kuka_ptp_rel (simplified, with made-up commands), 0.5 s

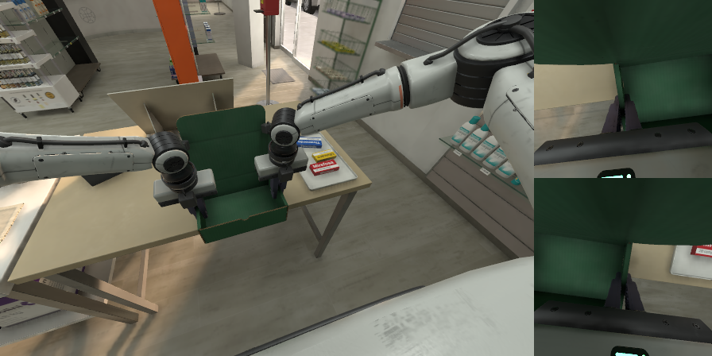R joints 104 30 -126 97 94 -58 63, 495 -162 869, 10 0 -99, 1 -100 0, 9. L joints 98 18 -118 91 91 -63 73, 492 72 863, 11 0 -99, 1 -100 0, 9. Torso joints 390. Base. Head -17 48. Camera 145 -23 1357, 64 -19 -74, -29 -96 0

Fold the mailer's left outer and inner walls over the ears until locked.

R: PTP_REL {A1 0.70, A2 3.93, A3 2.21, A4 6.74, A5 -3.37, A6 -2.49, A7 5.11}
R: GRIP(4.1)
L: PTP_REL {A1 1.79, A2 0.60, A3 0.38, A4 4.38, A5 -0.07, A6 -1.05, A7 2.17}
L: GRIP(4.1)
